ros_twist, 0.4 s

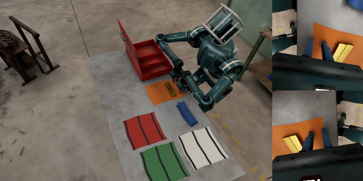R 299 -67 14, 0 0 -100, -100 0 0, 24. L 300 64 14, -1 0 -100, 100 -1 -1, 24. Base. Camera 988 903 1319, -19 -59 -78, -94 34 -3

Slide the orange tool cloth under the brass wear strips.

right_twist: {linear: {x: 0.003, y: 0.000, z: -0.005}, angular: {x: 0.00, y: 0.00, z: 0.00}}
right_gripper: {position: 0.018}
left_twist: {linear: {x: 0.003, y: 0.000, z: -0.006}, angular: {x: 0.00, y: 0.00, z: 0.00}}
left_gripper: {position: 0.019}
cmd_vel: {linear: {x: 0.000, y: 0.000}, angular: {z: 0.000}}
